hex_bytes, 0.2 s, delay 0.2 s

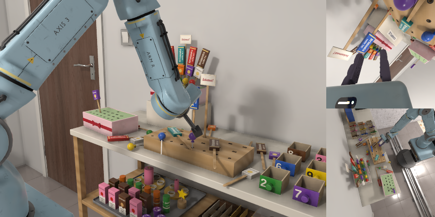R 68 227 869, 25 37 89, -65 75 -13, 39. Base. Camera 391, 0 25 97, 100 -1 0

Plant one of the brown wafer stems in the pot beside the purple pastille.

87A7DA80C69A760520763800800800
